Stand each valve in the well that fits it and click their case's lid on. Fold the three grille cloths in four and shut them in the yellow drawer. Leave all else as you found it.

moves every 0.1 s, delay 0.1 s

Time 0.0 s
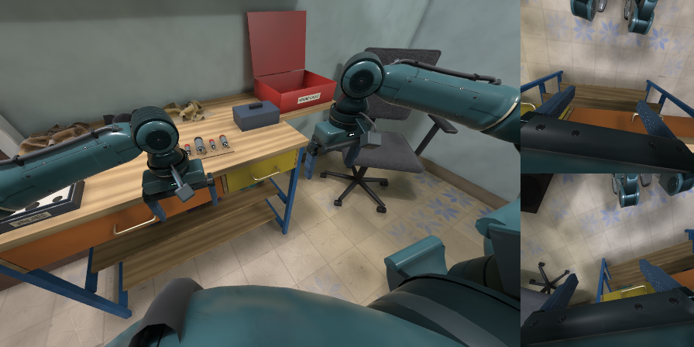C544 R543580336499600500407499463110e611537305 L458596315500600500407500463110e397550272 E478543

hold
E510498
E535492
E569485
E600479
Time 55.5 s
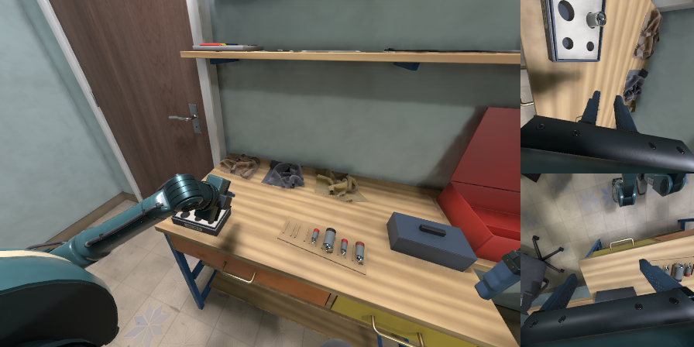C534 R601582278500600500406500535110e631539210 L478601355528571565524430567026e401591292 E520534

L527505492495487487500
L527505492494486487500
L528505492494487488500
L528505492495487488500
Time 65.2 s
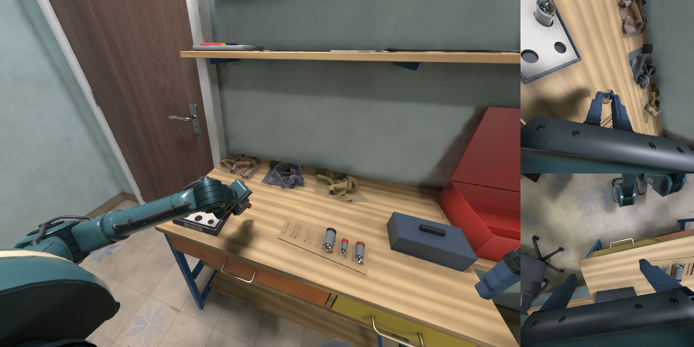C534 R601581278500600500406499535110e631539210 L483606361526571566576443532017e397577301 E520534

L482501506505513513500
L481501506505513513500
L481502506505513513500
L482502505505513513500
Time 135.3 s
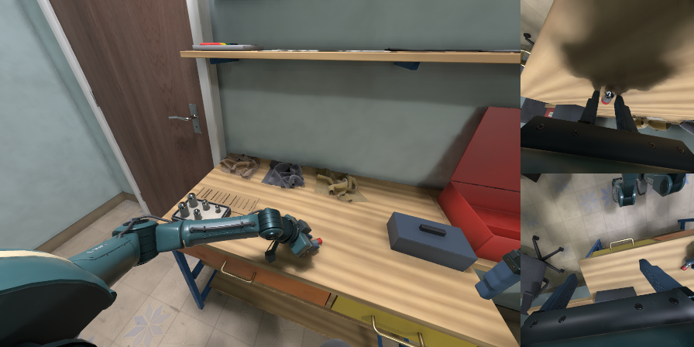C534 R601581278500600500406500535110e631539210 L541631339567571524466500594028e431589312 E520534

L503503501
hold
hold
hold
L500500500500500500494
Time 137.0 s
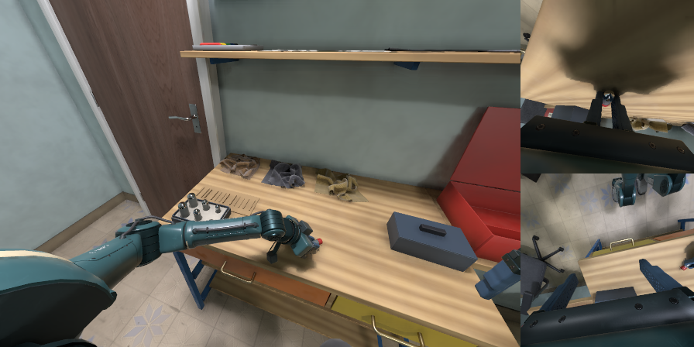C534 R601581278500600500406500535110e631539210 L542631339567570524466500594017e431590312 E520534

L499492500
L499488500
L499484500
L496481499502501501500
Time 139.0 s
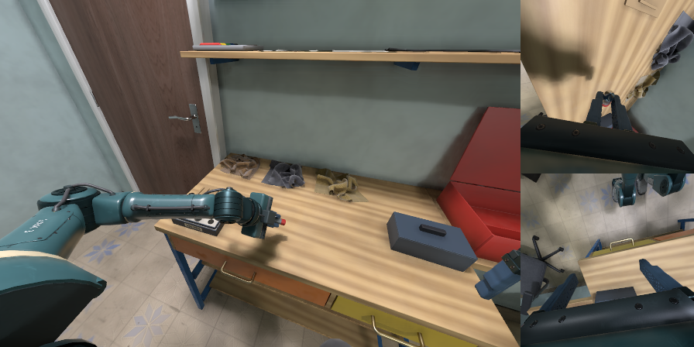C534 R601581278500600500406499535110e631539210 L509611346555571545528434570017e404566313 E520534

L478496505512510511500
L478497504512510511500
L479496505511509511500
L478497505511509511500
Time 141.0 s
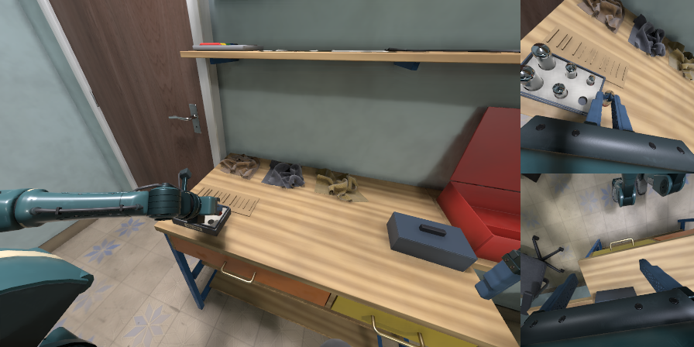C534 R601581278500600500406500535110e631539210 L461608356528571564596484475017e380548291 E520534

L482504504505508512500
L487508503504505508500
L492511501502503505500
L496513501501502503500
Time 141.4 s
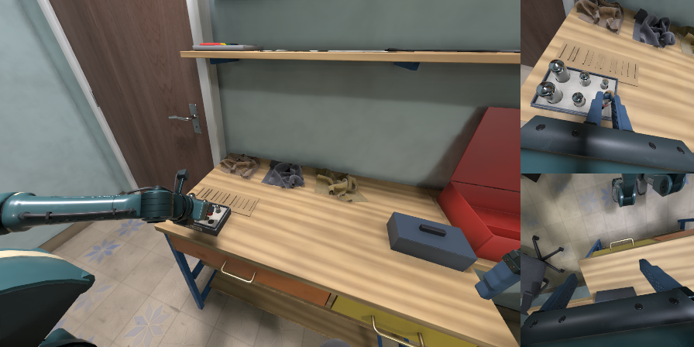C534 R601581278500600500406500535110e631539210 L456611357525571566594498467017e378548289 E520534

L499514501
L500513500
L500510499
L500506499
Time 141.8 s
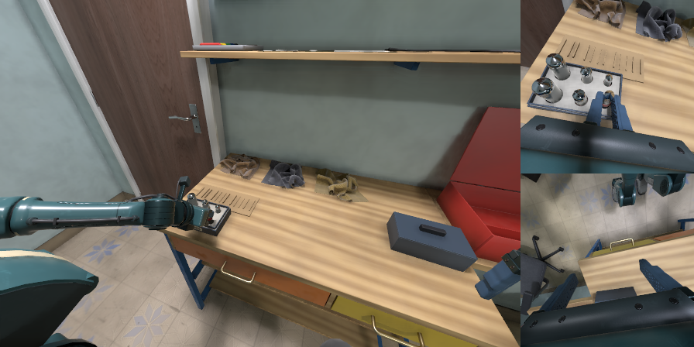C534 R601581278500600500406500535110e631539210 L455617357525571566594500466017e379549290 E520534

L500504500
hold
hold
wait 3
L500503501
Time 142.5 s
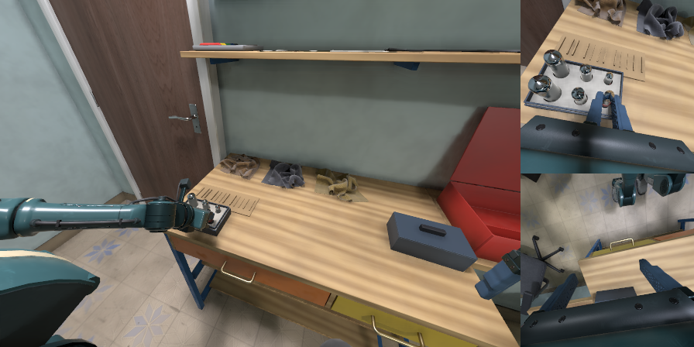C534 R601581278500600500406500535110e631539210 L455618357525571566594500466017e379550290 E520534

L500506501
L500508500
L501509500
L501510500
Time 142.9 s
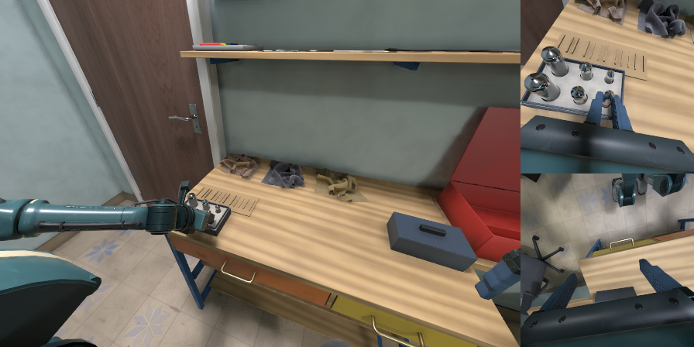C534 R601581278500600500406500535110e631539210 L455621357524571566594500466017e380551291 E520534

L500510500e502500504
L500507500
L500503500
hold
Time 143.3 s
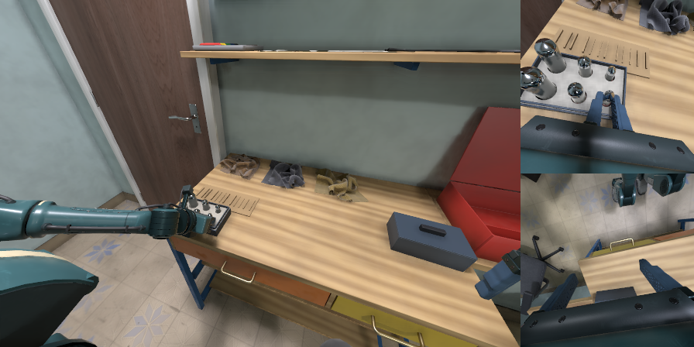C534 R601581278500600500406500535110e631539210 L455624357525571566594500466017e381551293 E520534

hold
hold
L500500500500500500510
L500500500500500500507
hold
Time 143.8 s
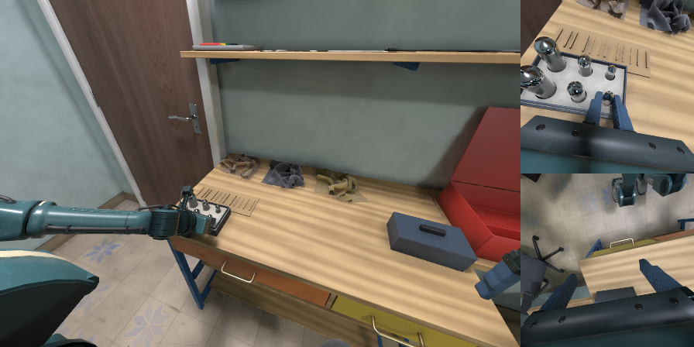C534 R601581278500600500406500535110e631539210 L455624357525571566594500466024e381551293 E520534

hold
hold
hold
hold
R501500501500499500500 L500499499
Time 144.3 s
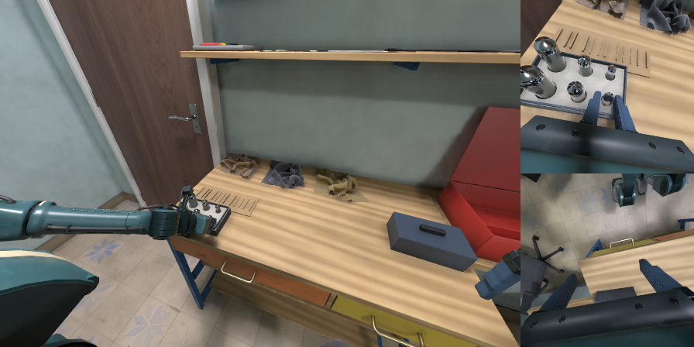C534 R601581278500600500406500535110e631539210 L455624357525571566594500466024e381551293 E520534

R502501504500497500496 L499498498
R504503509500494500500 L498495497
R506505514500491500490 L498493494
R508507519500486500500 L497488491
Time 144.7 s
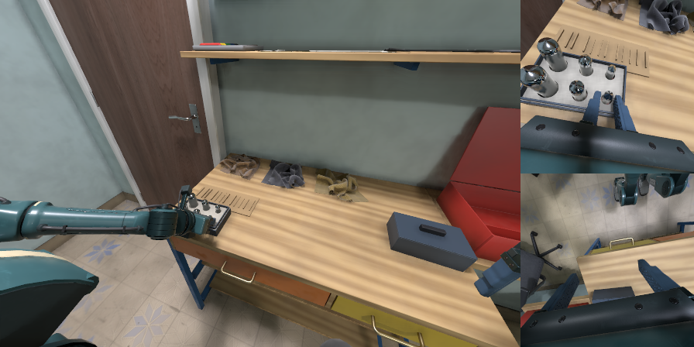C534 R603583281500600500404499527099e631539213 L455622356524571566594500466024e380550291 E520534

R510509523500483500494 L496484488
R511509526500481500500 L494480486500501500500
R512509527500481500493 L492477485500502501505
R512509528500481500500 L489477484500504501500
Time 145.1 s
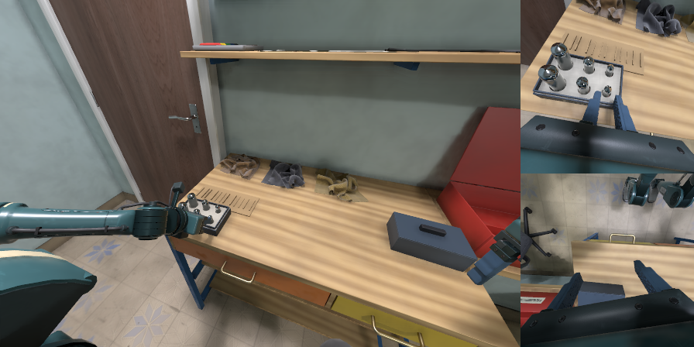C534 R608586292499600500400499500085e630540221 L452614350525571566593500464027e375546284 E520534

R512510528500480500493 L487480483500508500511
R512510528501480499500 L483485483500512500500
R513509527501480499493 L480490483500514500510
R512509527500481500500 L479493483499516500500
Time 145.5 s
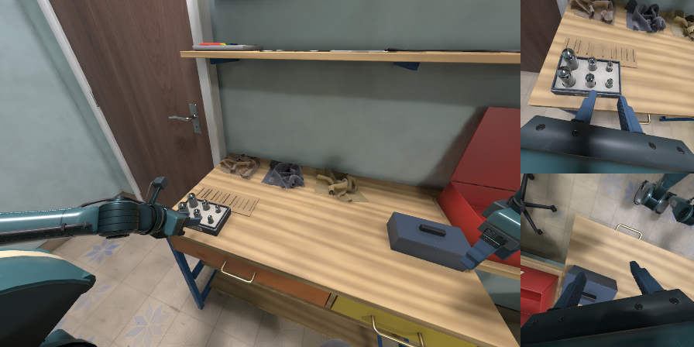C534 R613591304500600500405500470071e629542231 L445607342535571561587500450047e370539267 E520534

R512509526500482500493 L479494484499516500510
R508507519501487500500 L485495489500511500500
R505504510501492499500e497496507 L492497494501507500500e501487491
R503502506501495499500 L495499497500504500500e500491495
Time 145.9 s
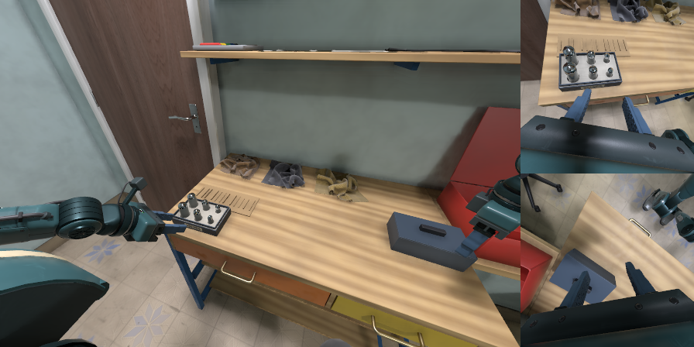C534 R617594312500600500412500452064e627542238 L439604337545571554577500436057e370530258 E520534

R502501506500496500500 L493499496500503500500e505481502
R502502506500497500500 L493499495500503500500e510465510
R503502506500496500500 L496499496500504500500e514459518
R503502506500496500500 L495499497e519457523
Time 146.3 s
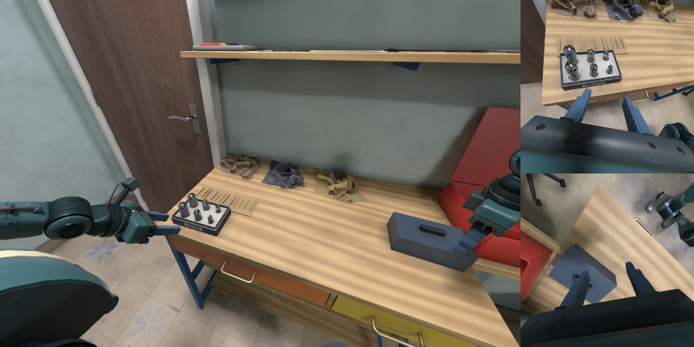C534 R618595315500600500416500446064e626542240 L436604336548571552574500433057e374517262 E520534

R502502506500496500500 L491499497500502500500e527453528
R502502505500496500500 L495499497500503500500e535453536
R505503510500493500494 L497499494500508500509e540460539
R509507519500487500500 L490498488500513500500e534470528
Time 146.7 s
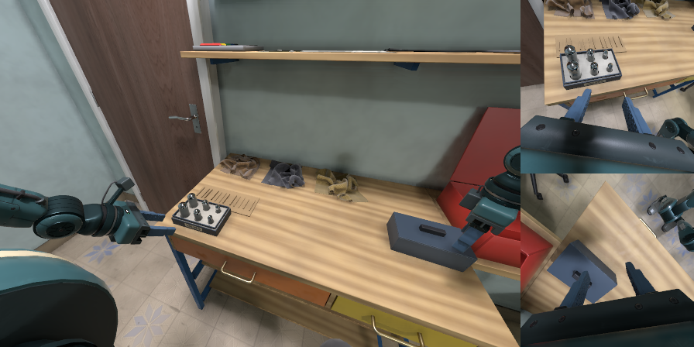C534 R620596318500600500420500440058e624542243 L433603335551570550570501428062e388498276 E520534

R511509526500482500492 L481495483499516500514e522480512
R511509527501481500500 L477494482499517500500e510489502
R512509527501481500494 L476494482500517500510e504495498
R512509527500481499500 L477495482500516500500e500498496
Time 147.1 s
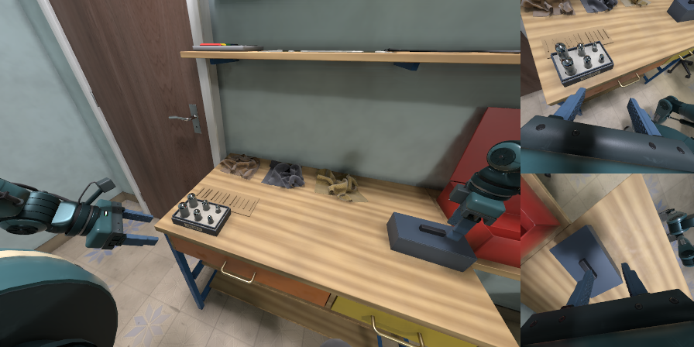C534 R625600329499600500439500421044e618544255 L424601327561571535550500413084e394492278 E520534

R511508525500483499496 L479495484500514500506e498500495
R509506520501486500500 L483496487499512500500e495502494
R506505514501490500500 L488497491499509500500e495502495
R504503509500494499500 L493498495500505500500
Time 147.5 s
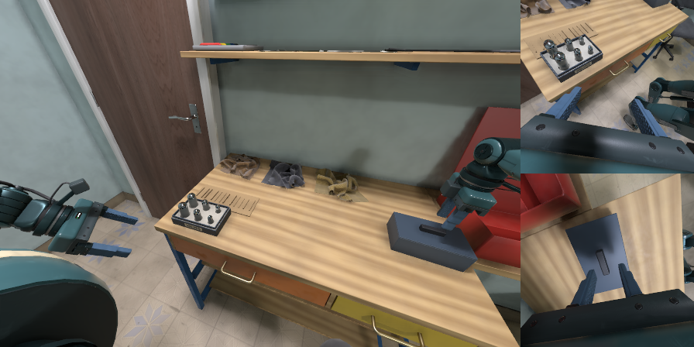C534 R629602337499600500458500409040e610545265 L417598321567571523533500406090e392493276 E520534

R502502504500497499500 L497500498
L499500499
R501500500
hold
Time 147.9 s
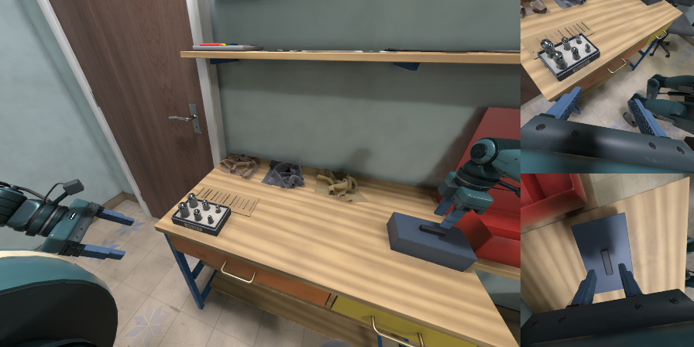C534 R629603338500600500460500408040e608545267 L416598320567571522532500405090e392493276 E520534

hold
R500502500
R500505500500500500495
R500512500
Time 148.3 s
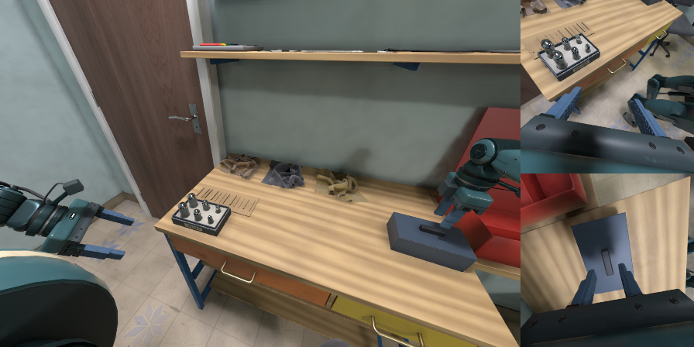C534 R629604339500600500460500408035e608546267 L416598320567571523532500405090e392493276 E520534

R500518500500500500497
R501522499
R501521499500501500500
R500517500
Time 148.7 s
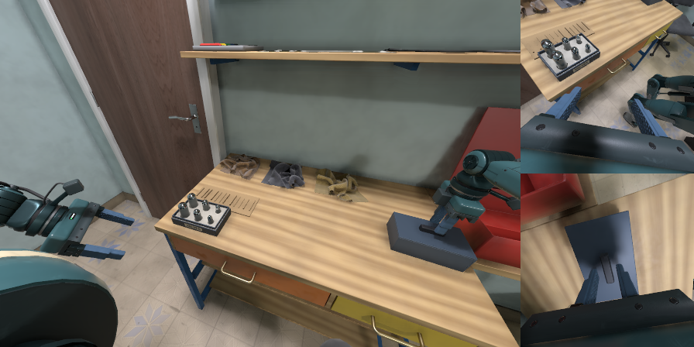C534 R630613338500600500459500409032e607550267 L416598320567571523532500405090e392493276 E520534

R500513500
R500508500
R500504500
hold
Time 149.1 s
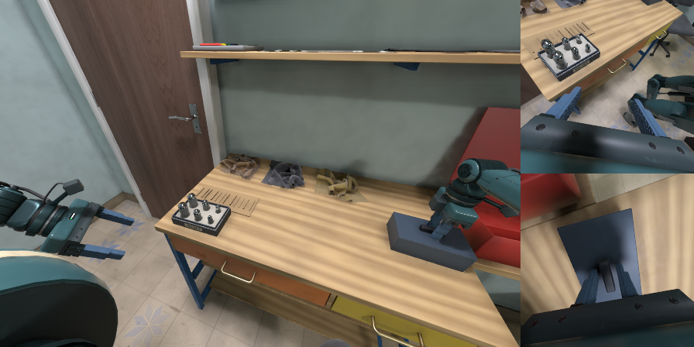C534 R630617338500600500459500409032e607552268 L416598320567571523532500405090e392493276 E520534

hold
R500500500500500500468
hold
hold
hold
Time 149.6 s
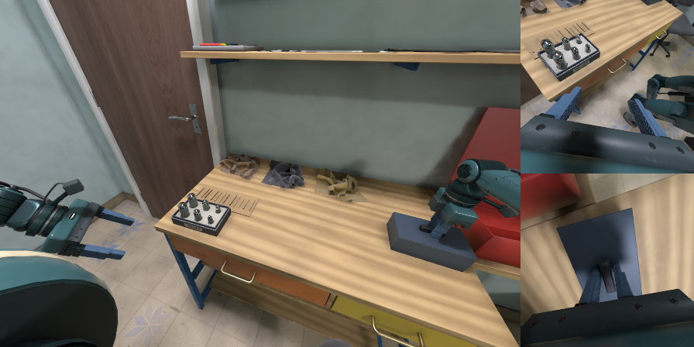C534 R630617338500600500459500409016e607552268 L416598320567571523532500405090e392493276 E520534

hold
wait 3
R499499500
R499497500
R499493500
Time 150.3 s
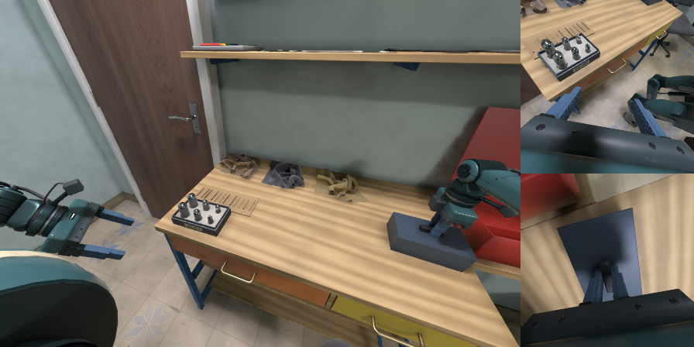C534 R629616338500600500459500409015e607552267 L416598320567571523532500405090e392493276 E520534

R497488499
R494483497
R490480496
R483477494500499500500
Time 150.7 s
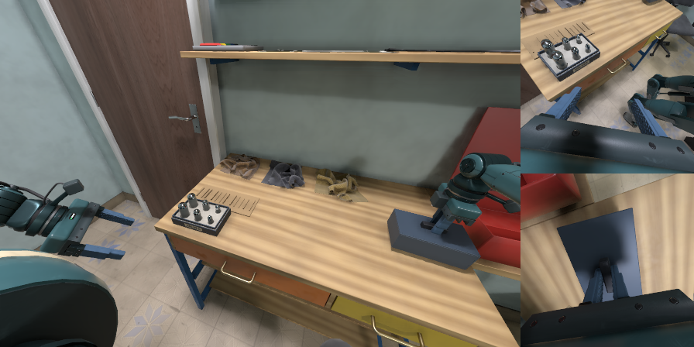C534 R627610337500600500459500409015e610549265 L416598320567571523532500405090e392493276 E520534

R476477491e514486485
R471476489500499500500
R467477488
R464477489500498500500
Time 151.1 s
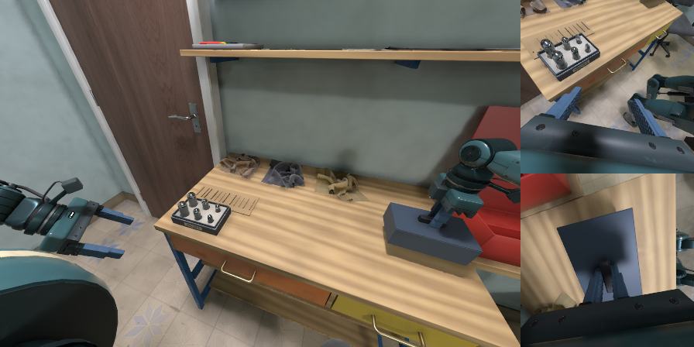C534 R615599333501600500461501408015e616543258 L416597320567571522532500405090e393492275 E520534

R462478488
R461481488499498501500
R460485489
R459490490500499501500
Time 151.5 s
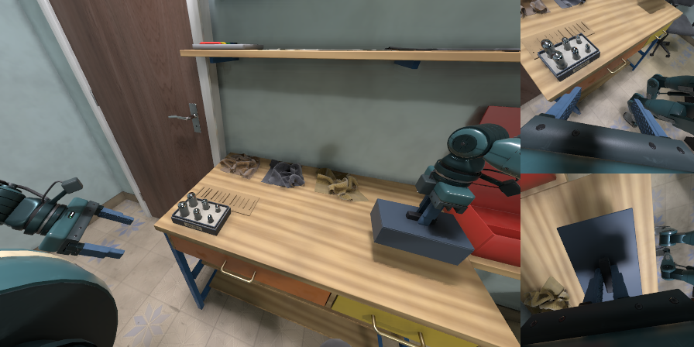C534 R598591329501600500463500407015e617540257 L416597320567571523532500405090e393492275 E520534

R458493490500499500500
R457495490500498500500e495496507
R456496491e493495509
R456497490e492496510
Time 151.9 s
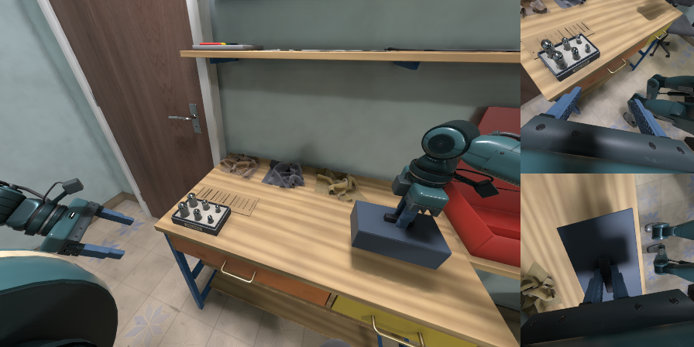C534 R579589325501600500465501406015e615539259 L416598320567571523532500405090e392492276 E520534

R456497490499499500500e490498512
R457496491500498500500e488498514
R457497491e487497514
R458497491500498501500
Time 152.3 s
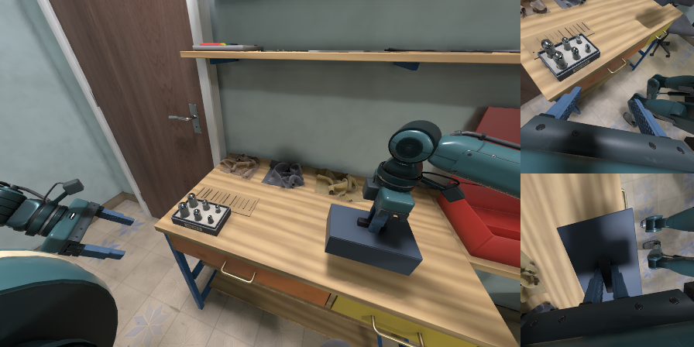C534 R560588321501600500466501406015e610538265 L416598320567571522532500405090e392493275 E520534

R461497491
R467497492
R474498494500499500500
R483499497
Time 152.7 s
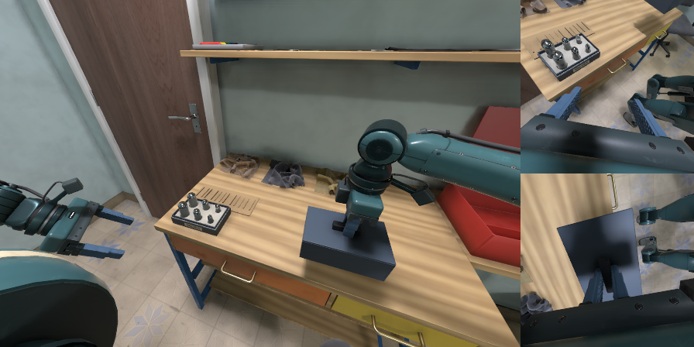C534 R546587317500600500468500405015e604537271 L416598320567571522532500405090e392492275 E520534

R492499499
R497499499
hold
hold
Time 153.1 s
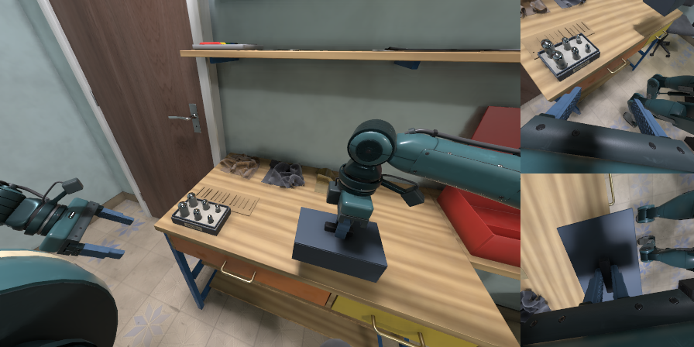C534 R543586317500600500469500405015e602537272 L416598320567571523532500405090e392492275 E520534

hold
B500501500
B501504500
B502510500
B504515500
B505520500
